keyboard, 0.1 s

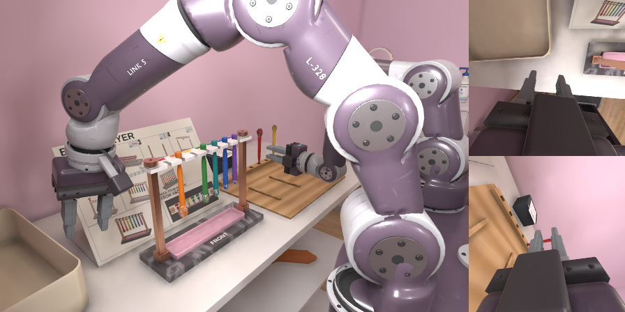R 122 339 956, -71 0 71, 4 -100 4, 20. L -254 282 437, -26 96 7, 77 16 62, 42. Base. Camera 486, 0 35 94, 100 1 0

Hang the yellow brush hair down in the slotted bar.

R> d7 f6 w26 i7 q1 l6
